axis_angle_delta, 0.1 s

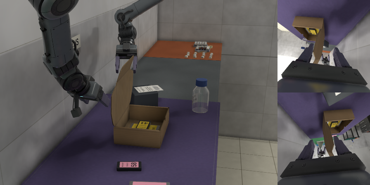R 455 -224 203, -33 69 -64, -90 -43 0, 66. L 348 163 205, 8 -76 -64, 99 10 0, 66. Base. Camera -318 1109 640, 44 -83 -33, -88 -47 0

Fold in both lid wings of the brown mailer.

right position: 0.0 0.0 0.0
left position: 0.0 0.0 -0.1; rotation: 0.11 0.70 0.70 0.1
base: 0.0 0.0 0.0
